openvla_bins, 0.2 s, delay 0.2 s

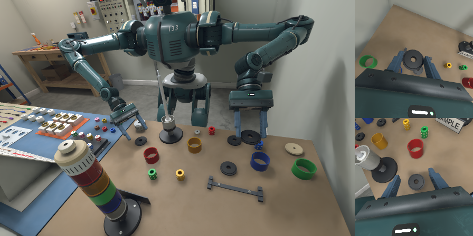R -174 61 689, 59 80 -7, -73 49 -48, 74. L 206 44 448, -4 98 -17, -98 -1 22, 54. Base. Camera 500, -13 -79 -60

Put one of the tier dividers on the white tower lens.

128 128 128 128 128 128 172 107 107 135 132 156 149 121 128 128 128
